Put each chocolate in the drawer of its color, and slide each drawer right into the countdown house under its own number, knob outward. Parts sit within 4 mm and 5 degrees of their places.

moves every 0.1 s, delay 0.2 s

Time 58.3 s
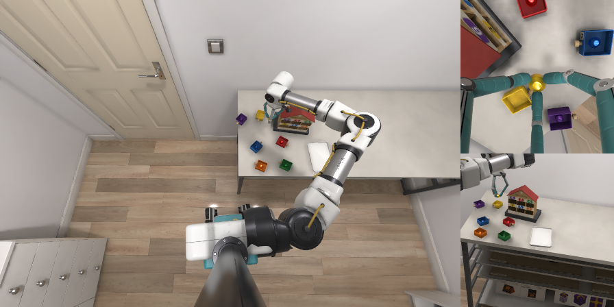C569 R554750402500600499402500478018t500484699i513507699m487507699e602650329

R491534541e443531523
R496527527e457524514
R499516513e476518507
hold
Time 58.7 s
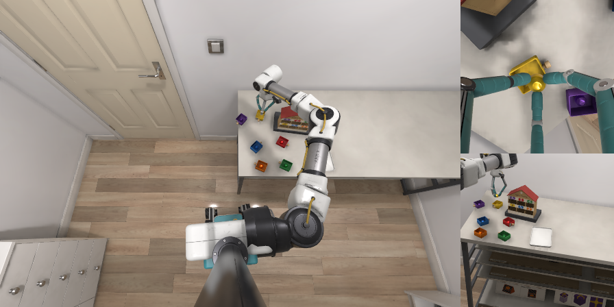C569 R547763422499600499402499478018t500484699i513507699m487507699e580660341

R500501500
hold
hold
hold
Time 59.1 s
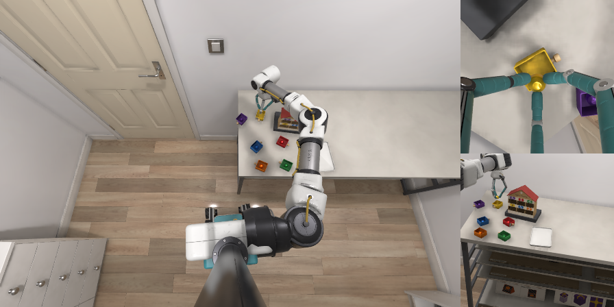C569 R547767426499600500402499478018t500484699i513507699m487507699e575664342

Rt500506498i493495498m507496498
R500498498
hold
hold
hold
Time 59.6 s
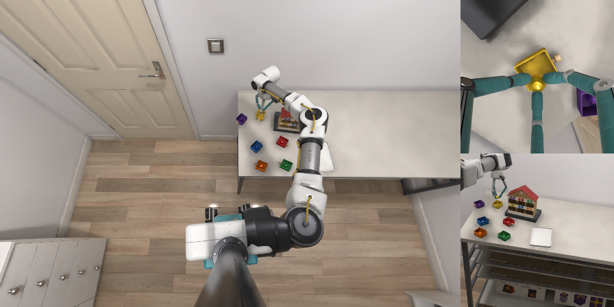C569 R547767426499600500402500478018t500484699i514507699m487508699e575664342

R499510498500500499500
R498521498
R498527498
R499523499
